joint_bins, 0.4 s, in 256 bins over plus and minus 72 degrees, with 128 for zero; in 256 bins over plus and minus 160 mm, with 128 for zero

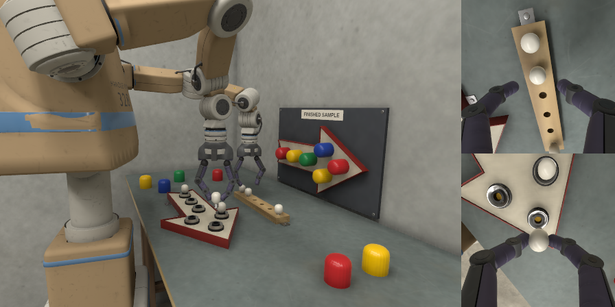R joints 112 -10 -126 101 -47 14 -142, 316 -42 118, 0 0 -100, 95 -32 0, 20, tips 0 -18 146, 0 19 146. L joints 90 5 -118 44 -69 19 -47, 501 210 77, 0 0 -100, 100 0 0, 49, tips 0 33 146, 0 -33 147. Torso joints 559. Base. Camera 154 -757 351, 27 95 -16, 96 -27 0

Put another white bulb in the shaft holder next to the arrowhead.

128 128 128 128 128 128 128 10 128 128 128 128 128 128 122 125 124 120 133 129 126 71 128 125 128 128 132 128 128 128 128 128
